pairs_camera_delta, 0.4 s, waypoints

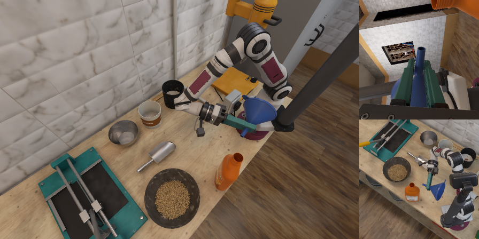R 238 29 560, 93 35 -12, -1 35 94, 17. Camera 749, 2 -58 -81

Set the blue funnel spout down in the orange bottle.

position x=-9 y=+16 z=-62 rotation rx=+22.7 ry=+36.4 rz=-0.2 grip=-5
